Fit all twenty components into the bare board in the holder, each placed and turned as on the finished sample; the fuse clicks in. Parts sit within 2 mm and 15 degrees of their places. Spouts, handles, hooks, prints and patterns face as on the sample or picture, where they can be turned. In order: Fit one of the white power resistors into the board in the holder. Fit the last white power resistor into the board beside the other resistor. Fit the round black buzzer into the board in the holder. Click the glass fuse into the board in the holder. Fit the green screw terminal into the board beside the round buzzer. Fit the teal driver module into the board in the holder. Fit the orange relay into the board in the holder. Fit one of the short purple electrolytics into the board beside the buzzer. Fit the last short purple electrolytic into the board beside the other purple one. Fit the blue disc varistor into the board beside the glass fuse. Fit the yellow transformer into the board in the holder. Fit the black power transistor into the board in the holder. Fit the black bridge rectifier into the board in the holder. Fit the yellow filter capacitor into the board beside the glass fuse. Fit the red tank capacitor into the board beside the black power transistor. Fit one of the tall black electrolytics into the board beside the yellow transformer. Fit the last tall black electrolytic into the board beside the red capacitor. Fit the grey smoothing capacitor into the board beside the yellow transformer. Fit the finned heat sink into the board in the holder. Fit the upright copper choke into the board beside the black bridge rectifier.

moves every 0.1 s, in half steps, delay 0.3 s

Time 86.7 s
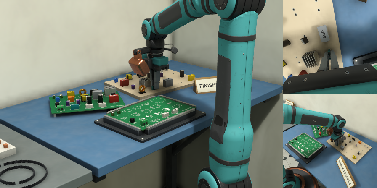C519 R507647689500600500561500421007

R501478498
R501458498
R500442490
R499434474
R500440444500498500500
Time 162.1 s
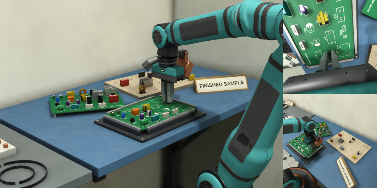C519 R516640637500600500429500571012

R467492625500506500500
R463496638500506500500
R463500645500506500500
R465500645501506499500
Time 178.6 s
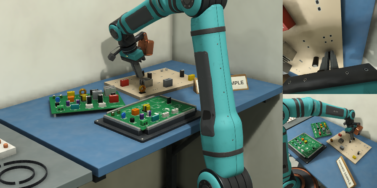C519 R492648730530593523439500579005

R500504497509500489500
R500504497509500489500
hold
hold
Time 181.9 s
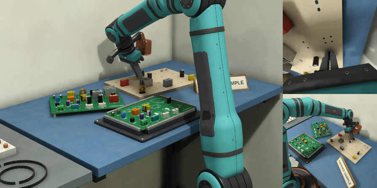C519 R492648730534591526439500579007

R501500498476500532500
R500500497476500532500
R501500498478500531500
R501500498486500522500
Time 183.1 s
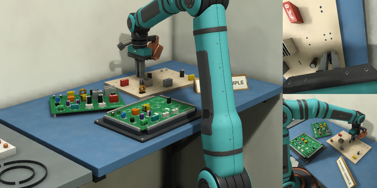C519 R492649731500600500439500579011

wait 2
R500500497501500498500
R500500497502500497500
R500502497504500495500
R500504497505500494500
R500504497506500492500
R500504497507500491500
R500504497509500489500
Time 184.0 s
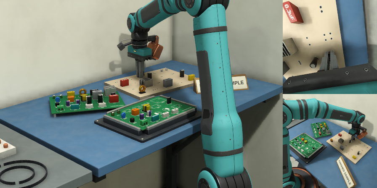C519 R492649731500600500439500579005

R501504498510500487500
hold
R500504497509500489500
R500504497509500489500
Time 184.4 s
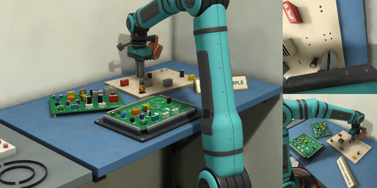C519 R492649731502600502439500579005

R500504497509500489500
R500504497509500489500
R500504497509500489500
R500504497509500489500
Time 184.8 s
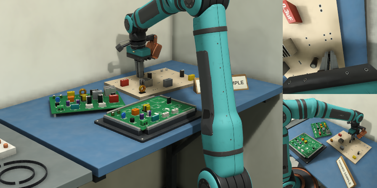C519 R492648731505600504439500579005

R500504497509500489500
R500504497509500489500
R500504497509500489500
R500504497509500489500
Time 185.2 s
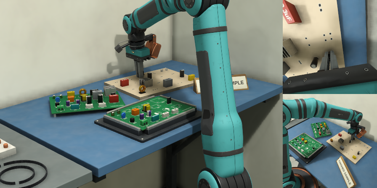C519 R492648731508599507439500579005

R500504497509500489500
R500504497510500487500
hold
R500504497509500489500
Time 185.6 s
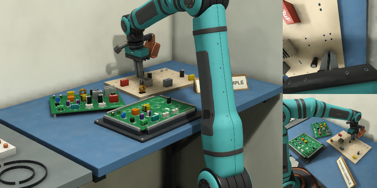C519 R492648731511599509439500579005

R500504497509500489500
R500504497510500487500
hold
R500504497509500489500
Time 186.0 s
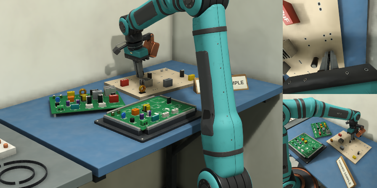C519 R492648731514598511439500579005

R500504497509500489500
R500504497509500489500
R500504497510500487500
hold
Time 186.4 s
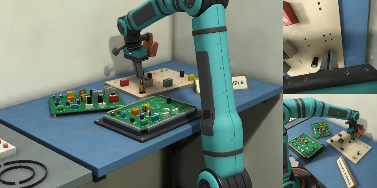C519 R492648731517598513439500579005

R500504497510500487500
hold
R500504497509500489500
R500504497509500489500
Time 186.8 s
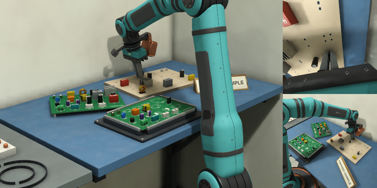C519 R492648731520597515439500579005

R500504497510500487500
R500504497510500487500
hold
R500504497509500489500
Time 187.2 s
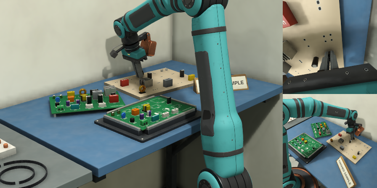C519 R492648730523596518439500579005

R500504497506500492500
R500504497506500492500
R500506497505500494500
R500506497505500494500
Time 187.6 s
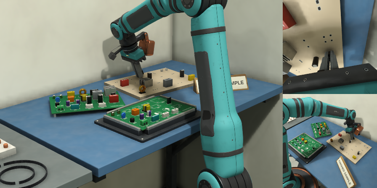C519 R492648730528594521439500579005

R500506497505500494500
hold
R500506497504500495500
R500506497504500495500
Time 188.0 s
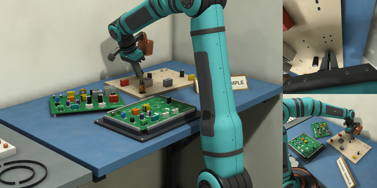C519 R492648730531592524439500579005

R500506497505500494500
hold
R500506497504500495500
hold
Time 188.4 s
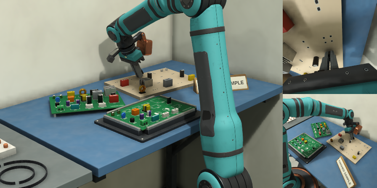C519 R492648730534590526439500579005

hold
hold
R500502497
R500500497
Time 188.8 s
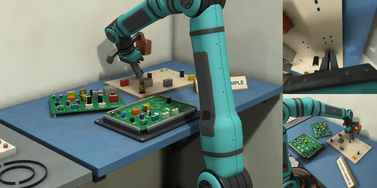C519 R492648730536589528439500579005

R500498497500500500500
R500494497
R500492497
R500490497
R500488497
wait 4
R500486497
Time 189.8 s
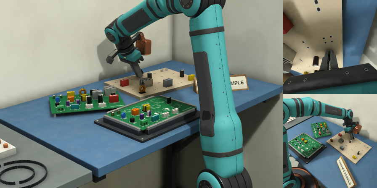C519 R492647730536589527439500579005

R500484497
hold
hold
hold
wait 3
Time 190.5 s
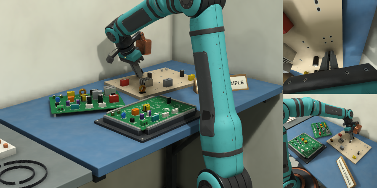C519 R492647730535589527439500579005

hold
hold
hold
hold
hold
hold
hold
hold
hold
hold
hold
hold
hold
hold
hold
hold
hold
hold
R500486497
hold
hold
R500486497
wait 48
R500492497
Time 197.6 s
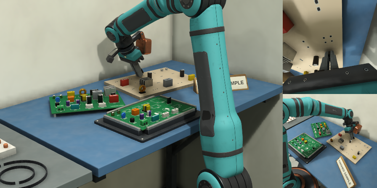C519 R492647730536589527439500579005

R500496497
R500500497
R500500497
R500504497
R500506497
R500508497
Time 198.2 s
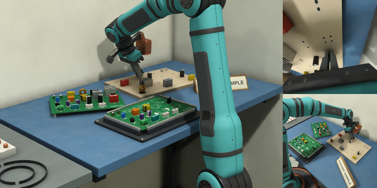C519 R492647730536589528439500579005

hold
hold
R500502497
R500496497
R500490497
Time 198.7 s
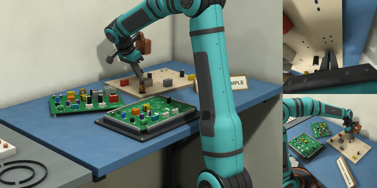C519 R492647730537589528439500579005

R500484497
hold
hold
hold
R500490497
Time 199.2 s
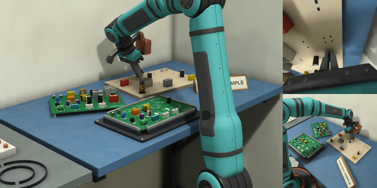C519 R492647730536589527439501579005

R500494497
R500498497
R500500497
R500504497
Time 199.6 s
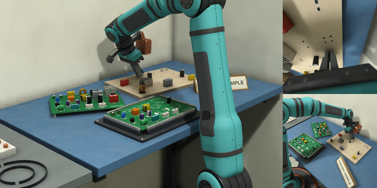C519 R492647730536589527439500579005

R500506497
R500508497
hold
hold
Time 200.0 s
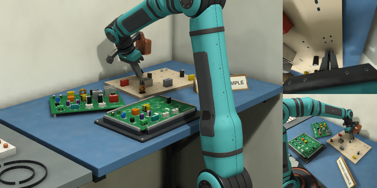C519 R492647730536589528439500579005

R500506497499500502510
R500506497498500503506
R501502498491500511500
R501500498484500521500
R501500498478500529500
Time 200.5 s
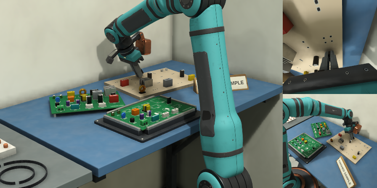C519 R492648730536589528439500579015

R501500498477500530500
R503500500476500532500
R501500498476500532500
R501500498476500532500
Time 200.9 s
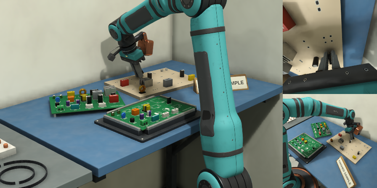C519 R492648730525595519439500579011

R501500498478500529500
R501500498484500521500
R500500497
hold
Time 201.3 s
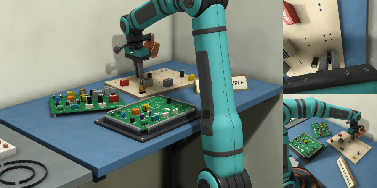C519 R492648731507600505439500579011

hold
hold
R500498497500500500489
hold
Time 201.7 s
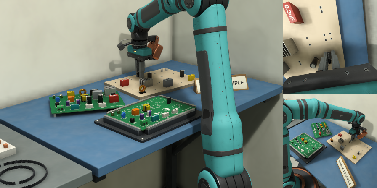C519 R492649731500600500439500579011

hold
hold
hold
hold
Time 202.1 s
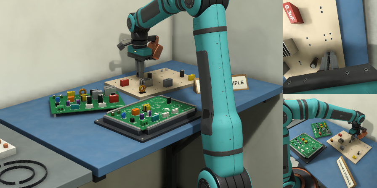C519 R492649731500600500439500579006

R501500498501500498500
R501500498502500497500
R501502498505500496500
R501504498505500496500
R501504498504500495500
R501504498505500494500
R501504498505500494500
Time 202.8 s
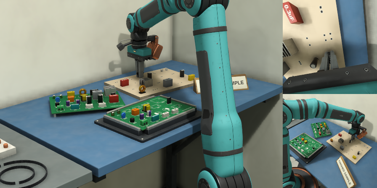C519 R492649731502600501439500579006

R501504498506500492500
R501504498506500492500
R501504498506500492500
R501504498506500492500
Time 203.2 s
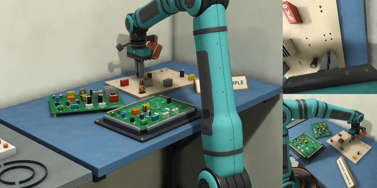C519 R492649731504600503439500579006

R501504498506500492500
R501504498506500492500
R501504498506500492500
hold
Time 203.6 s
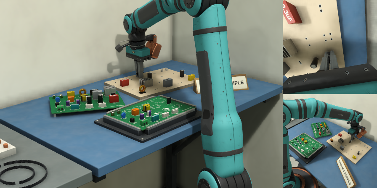C519 R492648731507600505439500579006

R501504498506500492500
R501504498506500492500
R501504498506500492500
R501504498506500492500
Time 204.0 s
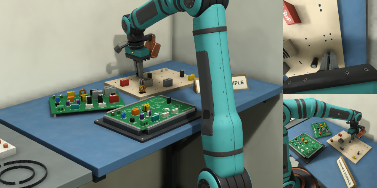C519 R492648730510599508439500579006

R501504498506500492500
R501504498506500492500
R501504498506500492500
R501504498506500492500
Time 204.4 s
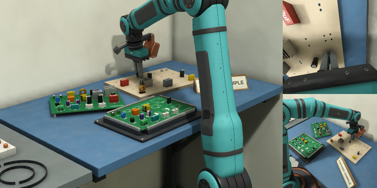C519 R492648730513599510439500579006

hold
R501504498505500494500
R501504498505500494500
R500506497504500495500
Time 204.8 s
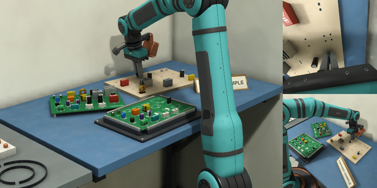C519 R492648730516598512439500579006

R500506497504500495500
R500506497504500495500
R501506498504500495500
R501506498504500495500
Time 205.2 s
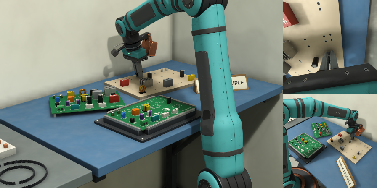C519 R492648730520597515439500579006

R501506498504500495500
R501506498504500495500
hold
R501506498502500497500
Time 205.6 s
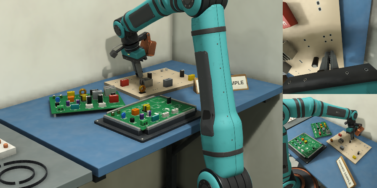C519 R492648730523596518439500579006

R500506497504500495500
R500506497504500495500
R500506497504500495500
R500506497502500497500
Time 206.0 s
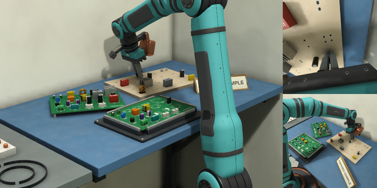C519 R492648730525595519439500579006

R501506498502500497500
R501506498502500497500
R501506498504500495500
R501506498504500495500
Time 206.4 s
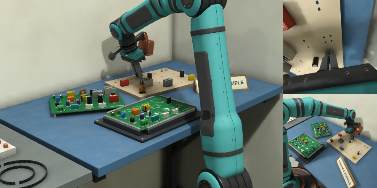C519 R492648730529593522439500579006

R501506498504500495500
R500506497504500495500
R500506497504500495500
R501506498504500495500
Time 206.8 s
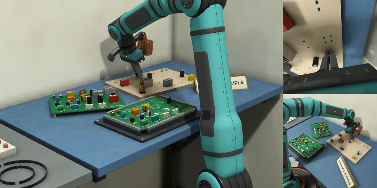C519 R492648730531592524439500579006

R501506498502500497500
R501506498502500497500
R501506498502500497500
R501506498502498497500
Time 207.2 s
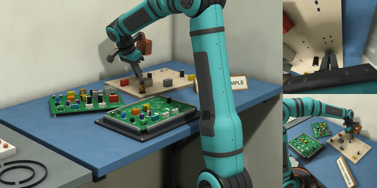C519 R492648730534590526439500579006

hold
hold
hold
R501502498
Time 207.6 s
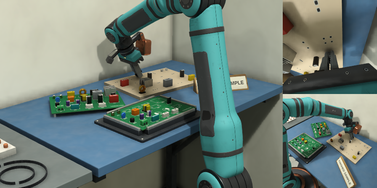C519 R492648730536589527439500579006

R501500498
R501498498
R501494498
R501492498
R502490497
R501490496
R500492497
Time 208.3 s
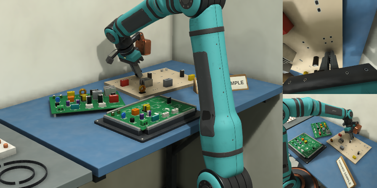C519 R491647730536589528439500579006

hold
hold
R501496498
hold
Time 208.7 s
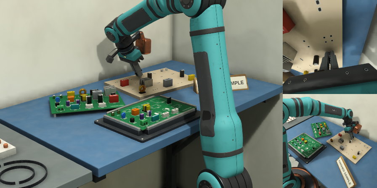C519 R492646730536589528439500579006

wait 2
R500472497
R499448494
R500438477496500505500
R503448454491500511500
R505466415485498519500
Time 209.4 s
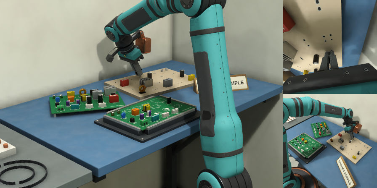C519 R492644730536589528439500579006

R505478382479496527500
R505490351474494533500
R505496336469492536500
R503498328466492539500
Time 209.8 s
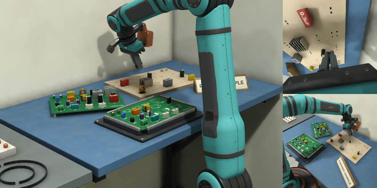C519 R492636719527594522438500578006

R505498325464492540500
R505498325463494540500
R505498324464494538500
R505498323464494538500
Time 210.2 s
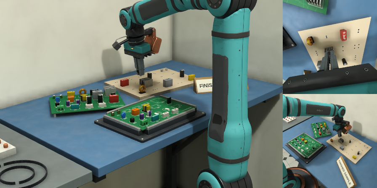C519 R493636690505600504434500575006

R505498324464492537500
R507500333465492535500
R507502347467494532500
R506504375474494527500
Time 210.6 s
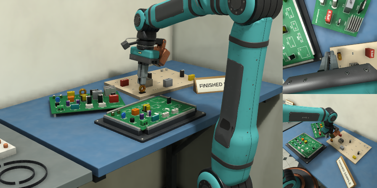C519 R494636660483597484431500573006

R505506409480496520500
R503504446
R502502476493498504500
hold
